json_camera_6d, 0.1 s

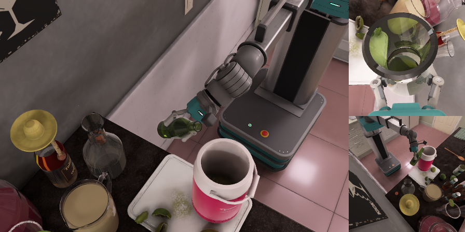R 3 38 851, -73 64 24, -68 -64 -36, 52. Camera 980, -1 -58 -82
{"arm": {"position": [0.003, 0.038, 0.851], "rotation": [0.080, 0.424, -0.902, -0.682, -0.636, -0.360], "gripper": 0.052}}

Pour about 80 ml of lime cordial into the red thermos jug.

{"arm": {"position": [0.015, 0.038, 0.836], "rotation": [0.135, 0.523, -0.842, -0.595, -0.636, -0.491], "gripper": 0.042}}
